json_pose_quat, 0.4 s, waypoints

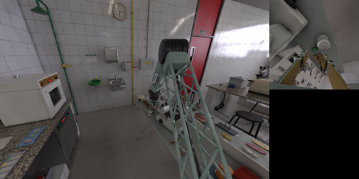R 908 -358 78, 39 -28 -88, 57 82 0, 52. Base. Camera 68 180 713, 88 -30 -37, -32 -95 0
{"arm": {"position": [0.908, -0.358, 0.078], "rotation": [0.237, 0.288, 0.925, -0.075], "gripper": 0.052}, "base": [0.000, 0.000, 0.000]}

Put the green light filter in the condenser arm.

{"arm": {"position": [0.927, -0.369, 0.035], "rotation": [0.239, 0.288, 0.924, -0.075]}}
